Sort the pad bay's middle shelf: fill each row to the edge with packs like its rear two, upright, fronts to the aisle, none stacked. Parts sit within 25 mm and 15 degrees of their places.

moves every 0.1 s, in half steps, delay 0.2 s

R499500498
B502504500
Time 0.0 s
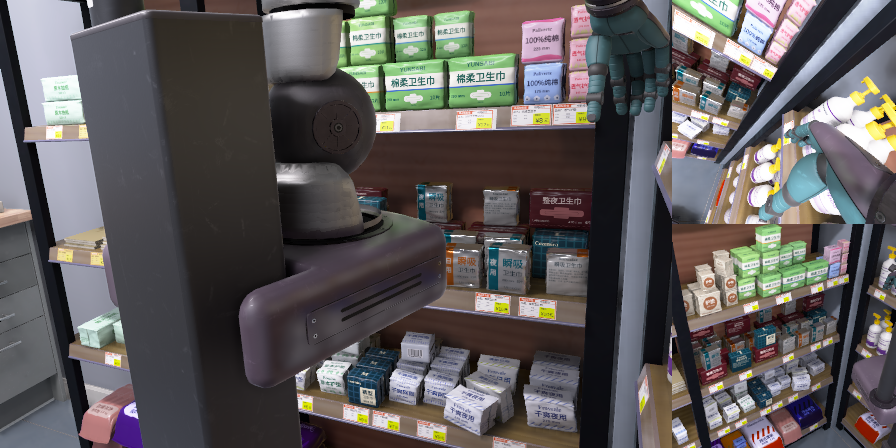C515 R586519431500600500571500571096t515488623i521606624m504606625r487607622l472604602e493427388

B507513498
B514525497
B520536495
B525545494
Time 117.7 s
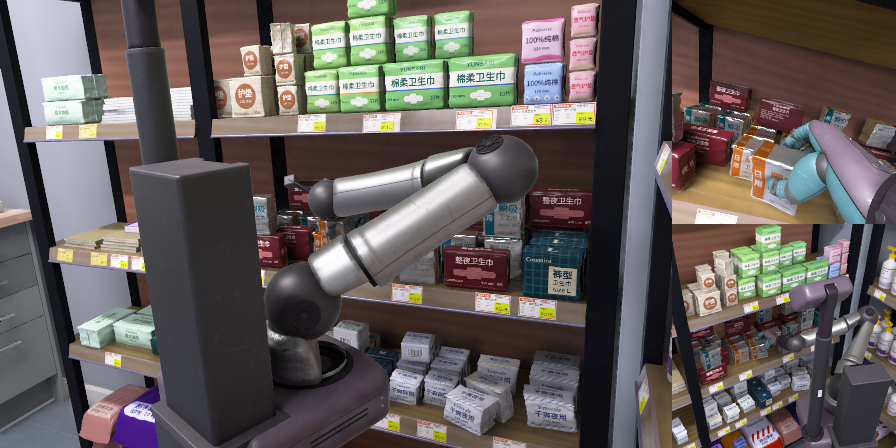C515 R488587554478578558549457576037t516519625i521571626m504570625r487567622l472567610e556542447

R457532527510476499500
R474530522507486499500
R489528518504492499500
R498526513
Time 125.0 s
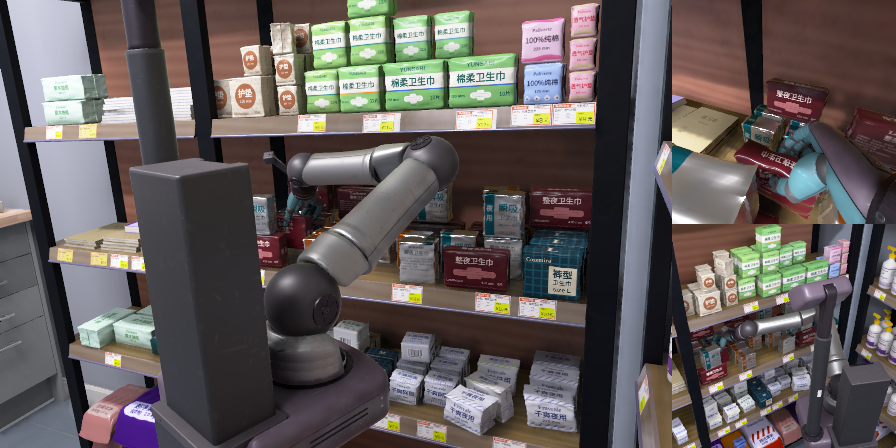C515 R460588596456584531543489590028t515523625i521566626m504566626r488563622l472563609e536542491

hold
hold
hold
hold
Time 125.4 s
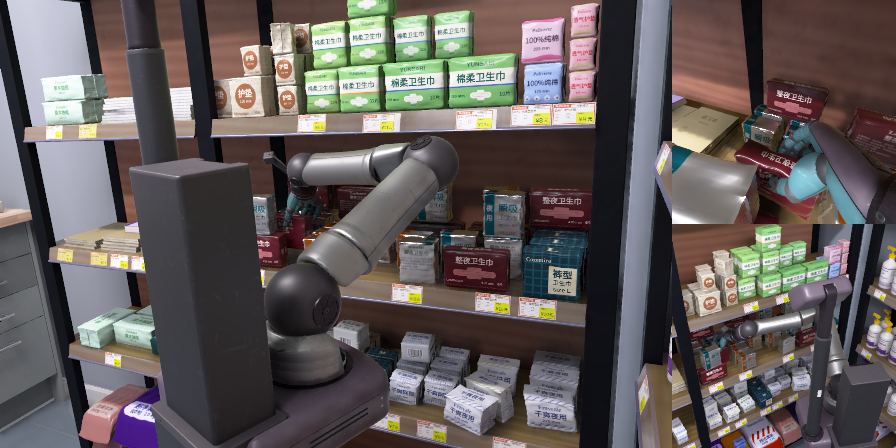C515 R460589595455584531543489590028t515523625i521566626m504566625r487562622l472562609e536542491

hold
R502488496506502500500
R503476497513506502500e506498492
R506458495525510505500e510492484
R509444489535514507500e513490478
R513426481542520506500e515486474
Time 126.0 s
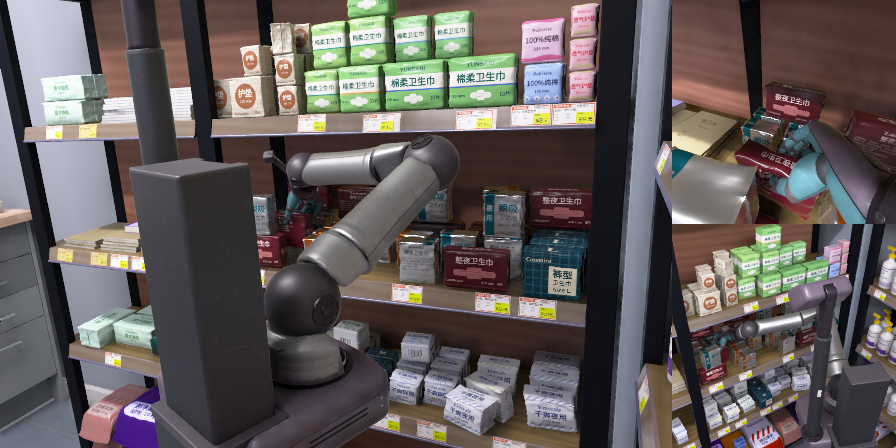C515 R461585596456581537545484588028t515523625i521566626m504565625r487562622l472562609e536541489

R516416473545528506500
R521414460539534503500
R528422447528540499500
R539436432514546498500
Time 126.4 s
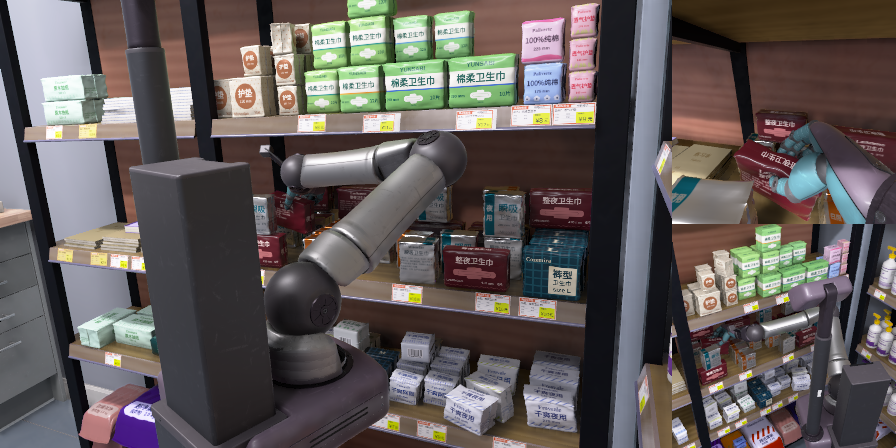C515 R464571592463567564560464572028t515523625i521566626m504565625r487562622l472562609e538538485

R551452419502550499500
R566472408492554499500
R578488404487556500500e487452451
R587502401484556500500e492462451
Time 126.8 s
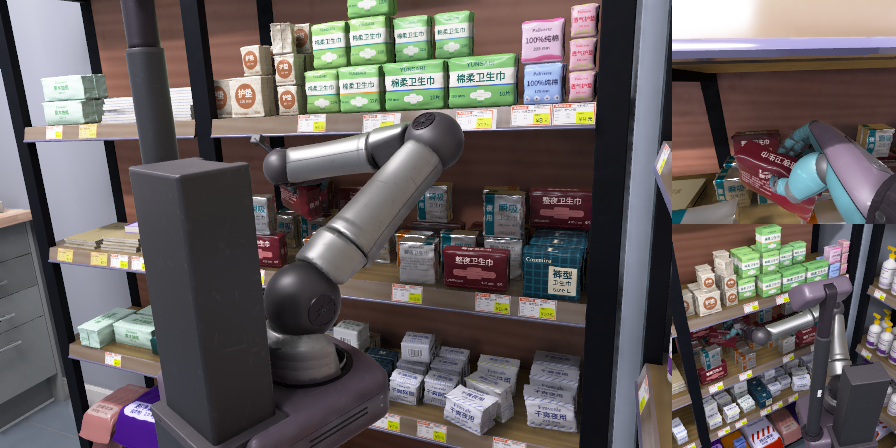C515 R472563581480565573575462554028t515523625i521566626m504565625r487562622l472562609e535528478

R591512403483554502500e499470453
R591520403483552504500e502476456
R589530407481552506500e506482461
R586542415482550507500e505492472
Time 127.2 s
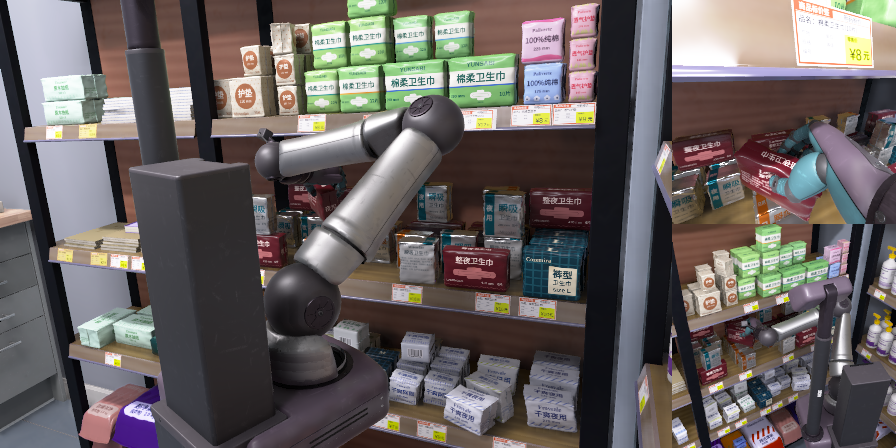C515 R487564565502571570589467531028t515523625i521566626m504565625r487562622l472562609e534523470

R578554428482548510500e495484476
R568568444482546513500e485482486
R558578460485542516500
R548580477487538516500
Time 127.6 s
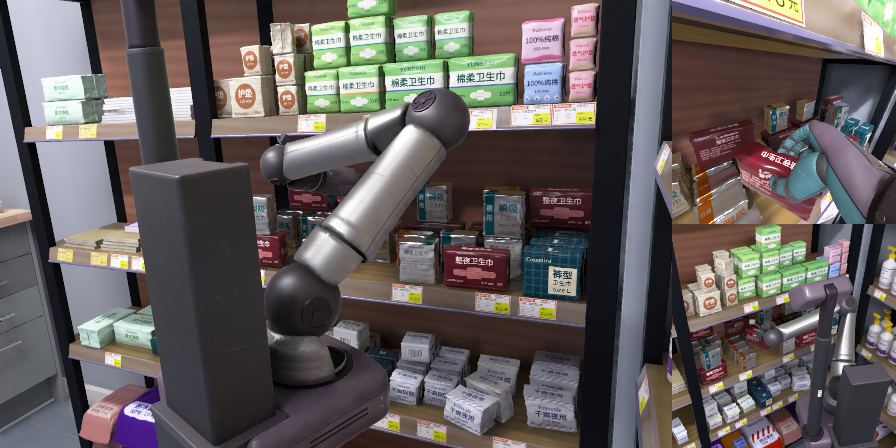C515 R501573552516578561596474508028t515523625i521566626m504565625r487562622l472562609e534520465

R538578489490530516500
R527568495493524514500
R519558497495516510500e512526532
R511544498497510505500e509524526
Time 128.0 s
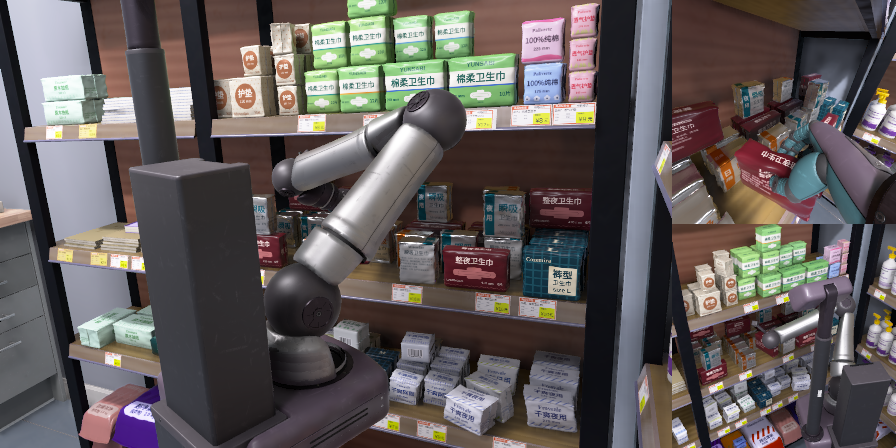C515 R509587550519583553598483490028t515523625i521566626m504565625r487562622l472562609e534522469

R506538498498506504500
R503530497
R500524497
R500514497t499500500i500504500m500505501r500504500l500506501
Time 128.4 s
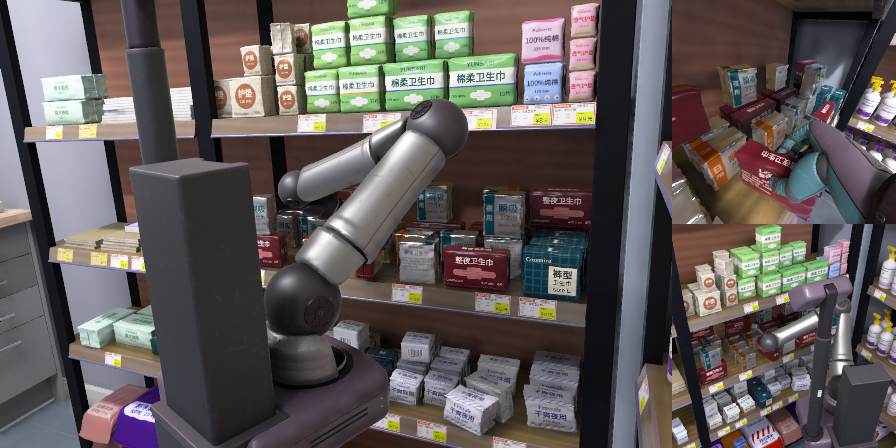C515 R510594550520584551598486485028t515523625i521566626m504565625r487562622l472562609e536526473

Rt499491500i500513500m500514501r500514500l498517502
Rt500486500i500519500m500516501r500519500l500520501
Rt500486499i500516500m500516500r501516499l501517499
Rt500491499r500512499l502511498
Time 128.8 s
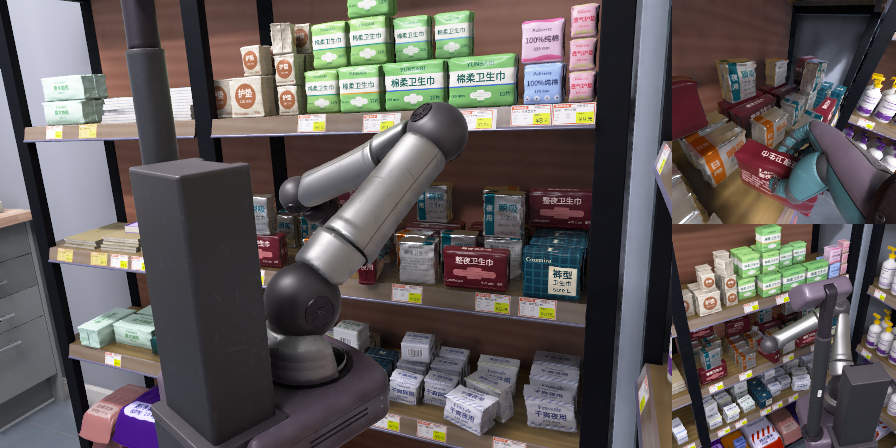C515 R510596550519584550598486485046t515516625i521577626m504577626r487574623l471577611e536527473

Rr500507499l501507498
Rt500499500
hold
hold
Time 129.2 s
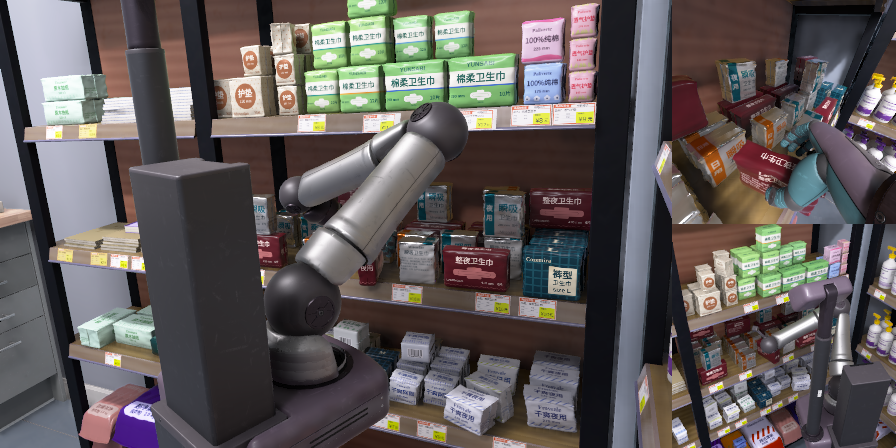C515 R510596550519584550598486485064t515507624i521586626m504586626r487586622l473588609e536527473

hold
hold
hold
hold
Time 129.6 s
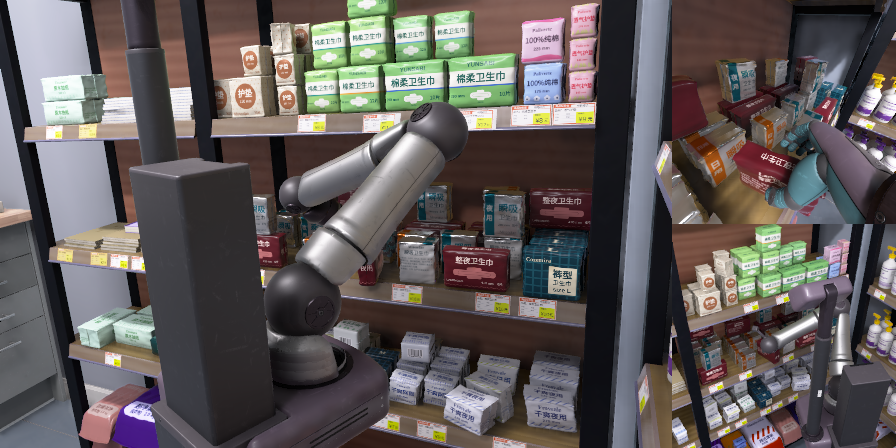C515 R510596550519584550598486485064t515507624i521586626m504586626r487587621l472589609e536527473

hold
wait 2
R500488497
R500478497
R500466497
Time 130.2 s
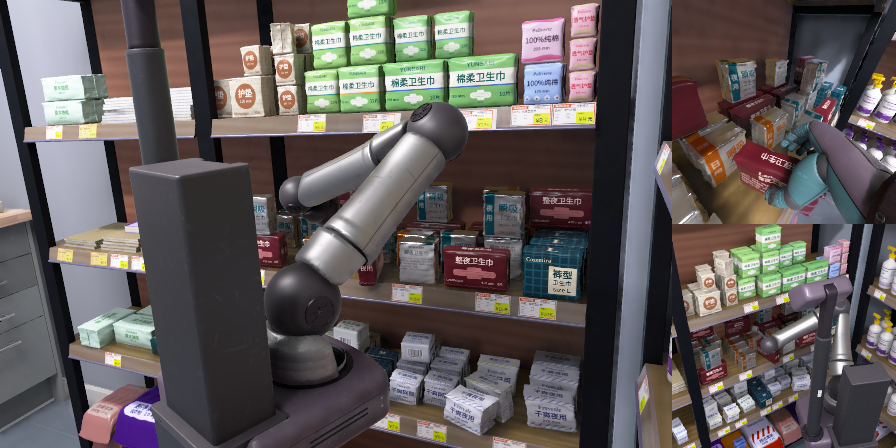C515 R510596550519584550598486485064t515507624i521586626m504586626r487587621l472589609e536526473

R500462497t500494500i500507500m500506500r500507500l500503499e500488484
R505460496500498497500t500493500i500508500m500507500r500508500l500505499e500488479
R509456495499492496500e504486470
R522452492496480490500t500497500e511484446
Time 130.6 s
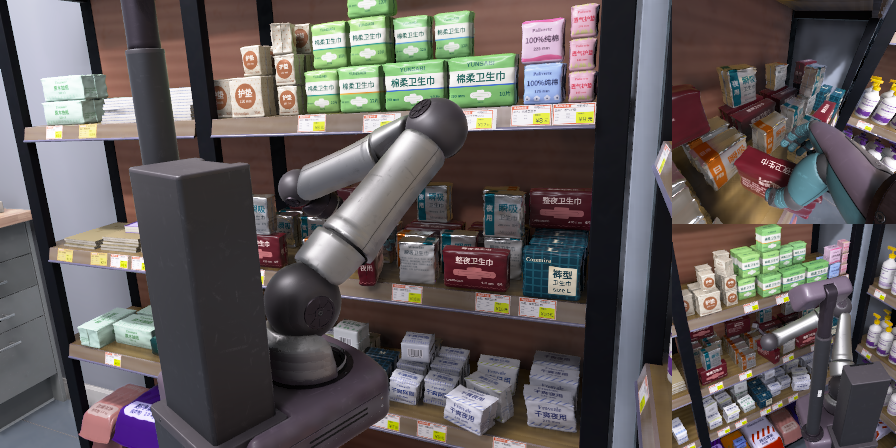C515 R510591550519584550598486485070t515505625i521590626m504589626r487590622l472590608e536524471

R535448488493468485500l500502499
R554448485491458481500
R569446482492452478500
R587450478493448477500e553524354
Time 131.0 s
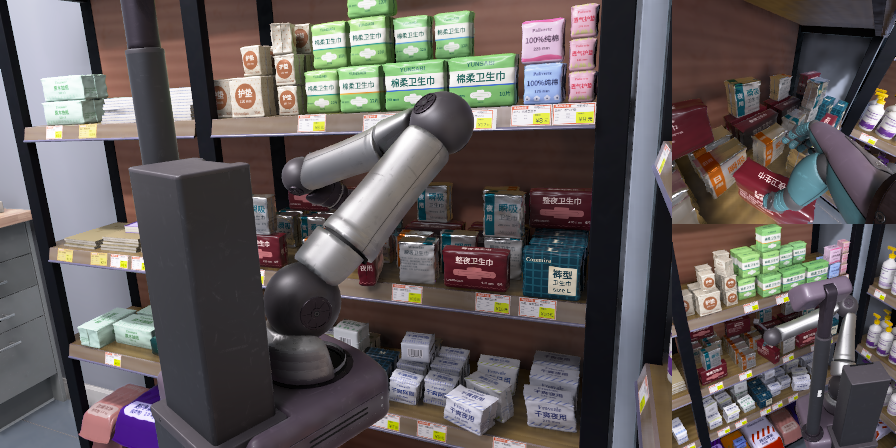C515 R514583549518585550598480498079t515500625i521594626m504593626r487594622l472594607e538522459

R600452475493448477500e560548343
R610452471494448478500
R617450470496448477500
R623450471499448477500
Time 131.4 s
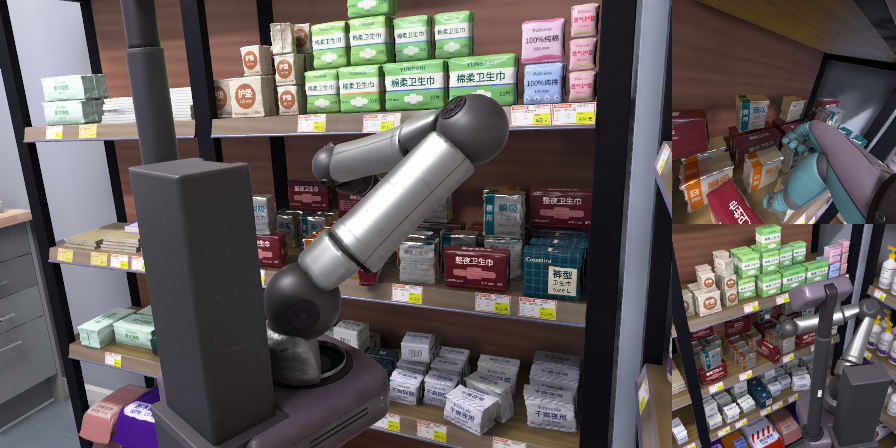C515 R529575545514585550591469528079t515500625i521594626m504593626r487594622l472595607e547528433

R626452468502450477500
R627456467503452476500e517596385
R627462467506452476500e514600403
R623470468509454477500e514602424
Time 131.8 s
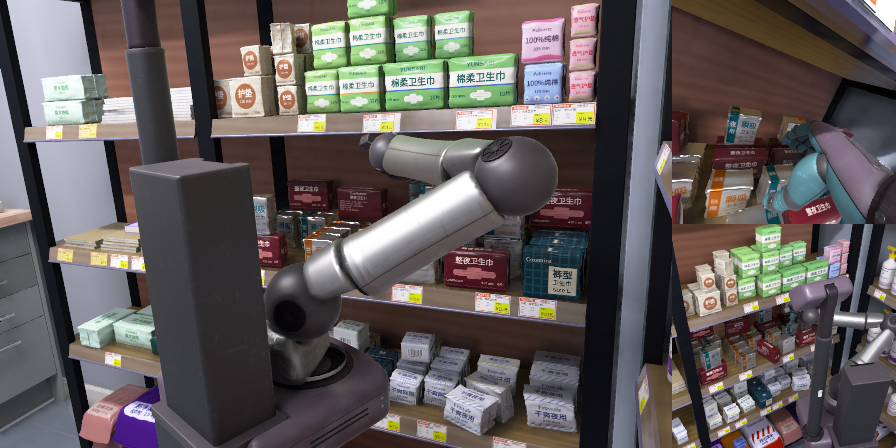C515 R549567541508585552574460554079t515500625i521594626m504593626r487594622l472595607e551542410

R619478469510458478500l500499500e515600447
R604484471513466481500e517598467
R587490475511472485500l500499501e519594486
R562496480508478488500
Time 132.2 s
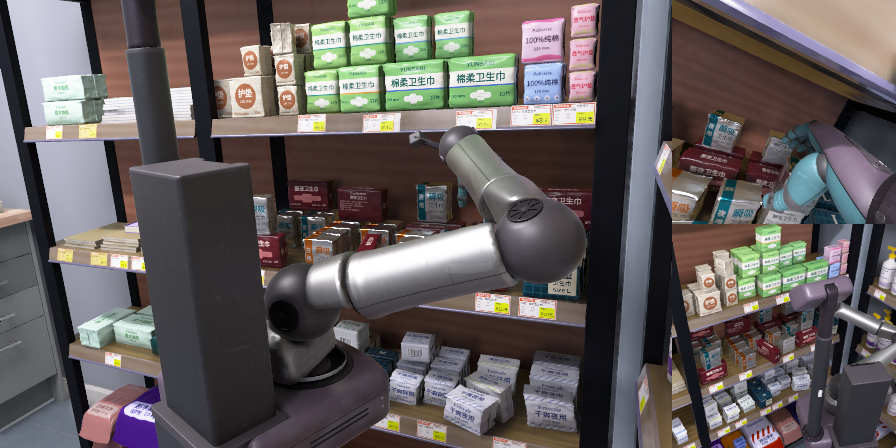C515 R569562535504582557552449569079t515500625i521594626m504593626r487594622l472594607e554559399

R544498486506484492500
R523500493l500501500
R510500496503496497500
hold
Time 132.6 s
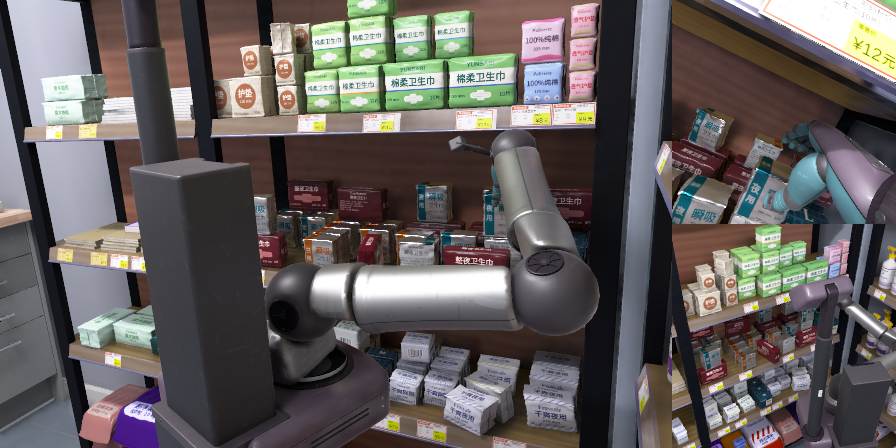C515 R580562532502579562540443572079t515500625i521594626m504593626r487594622l472594607e556570399

hold
hold
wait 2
R494498500
R493498501
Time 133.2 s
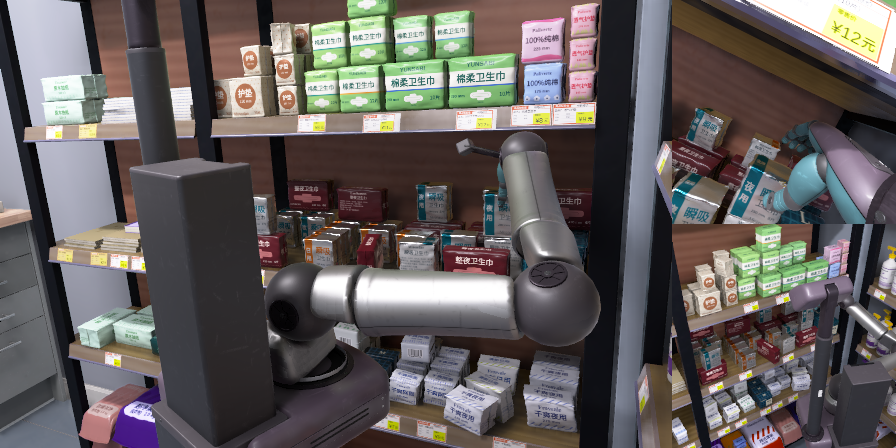C515 R581562532502578562539442572079t515500625i521594626m504593626r487594622l472594607e556571399

hold
hold
hold
R502504509496498501500t500502500i500498500m500498500r500498500l500499500
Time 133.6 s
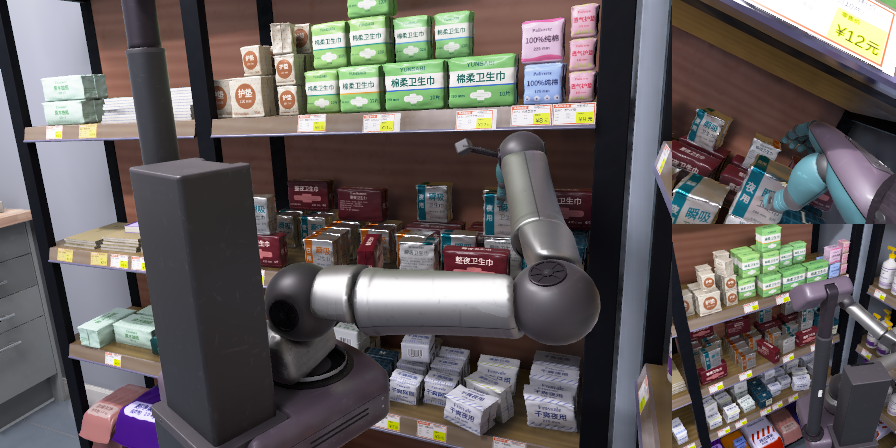C515 R581562532502578562539442572079t515500625i521594626m504593626r487594622l472594607e556571399

R503510516491494502500t500504501i499500500m500499500
R504522520490494504500t500502500i500498500m500498500r500498500
R503534519490494504500t500503500i499500500r500495500l499499500
R502542511490496504500t500501499i500498499m500496499r500495500l499498500
R500544506490498504500t500503500i500497500m500495500r500495500
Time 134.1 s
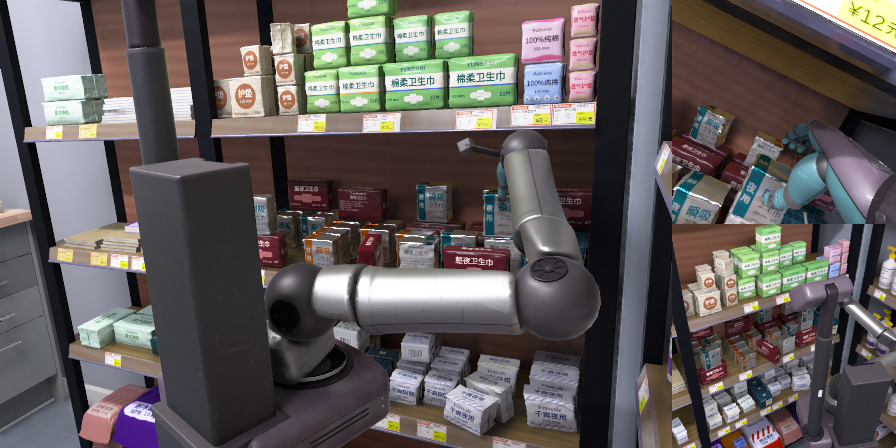C515 R582564535499581559538446575075t515503625i521593626m504592626r487592621l473590609e558571402

R498538501493500504500t500503500i500497500m500495500r500497500e503510503
R499532498494500502500t500504500i500495500e503512503
R499520498
R499510498t500499500i500501500r500498500l499502499
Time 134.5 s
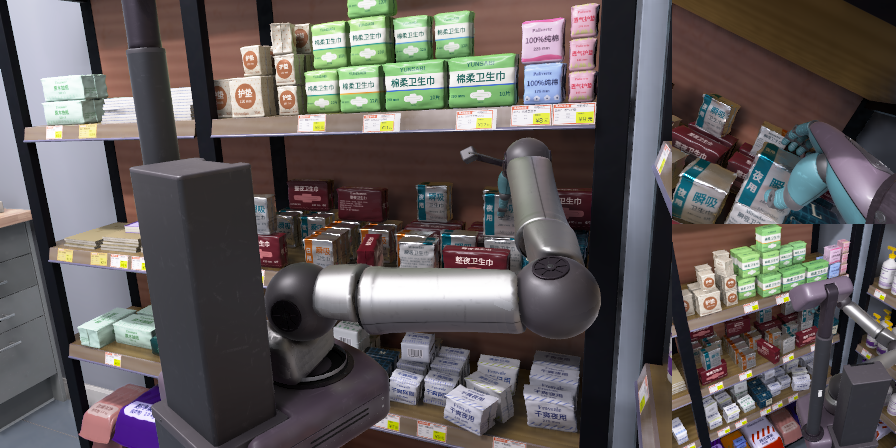C515 R582571536496584555538451578067t515506625i521590626m504587625r487587621l473585610e558572403

Rt500504500i500499500m500497500r500495500l499498499
Ri500495500m500495500l499502499
Rt500511500i500489500m500488500r500489500l500495499
Rt500511500i500489500r500495500l500493499
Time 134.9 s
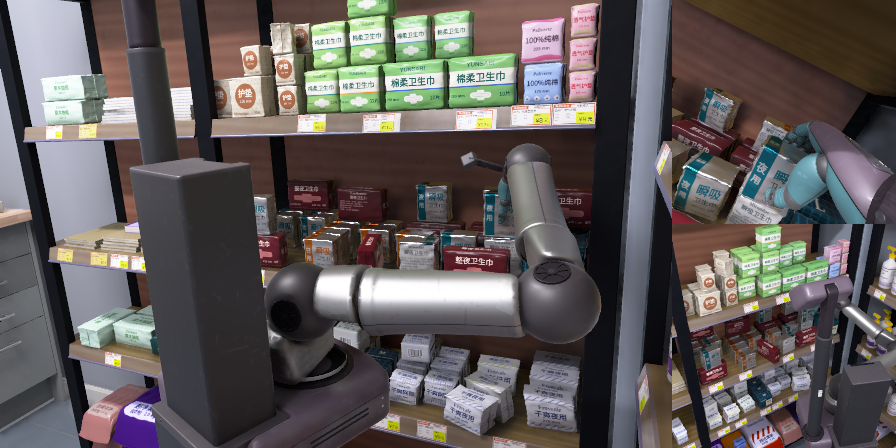C515 R582574535496584554538452579063t515508625i521587626m504585625r487583621l473583611e558573403

Rt500505500i500495500m500495500r500495500
Rt500503500i500495500m500497500r500497500l500498499
Rt500504500i500496500l500499500
hold
